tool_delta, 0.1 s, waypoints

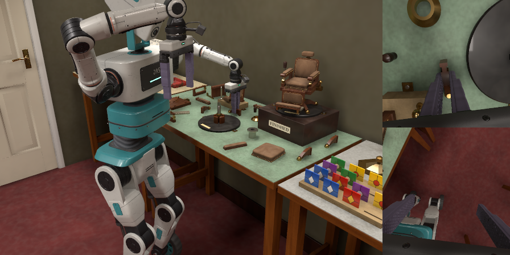R -53 364 1156, 0 100 0, -51 0 -86, 128. L 219 729 1891, 0 100 0, -73 0 -68, 13. Base. Camera 753, -1 40 92, 100 4 0

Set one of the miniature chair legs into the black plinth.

R500500500 L500510467500500501487 B500500500
